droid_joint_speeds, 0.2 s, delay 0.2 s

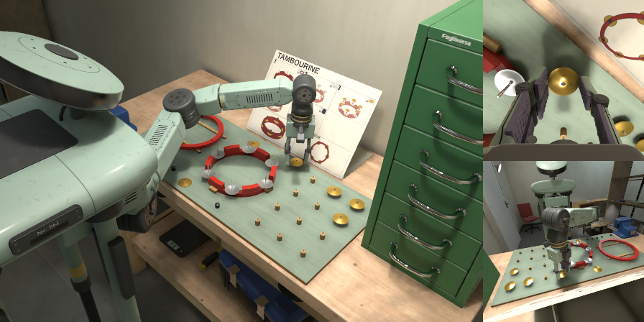R joints -34 102 80 84 79 101 89, 782 -91 58, 1 0 -100, 62 -78 0, 42. Torso joints 591. Base. Camera -160 -754 929, 57 55 -62, 70 -71 1

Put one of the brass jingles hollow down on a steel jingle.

[-0.18, 0.10, -0.06, 0.08, -0.11, 0.04, -0.64, 0.67, 0.000, 0.000, 0.000, 0.00]
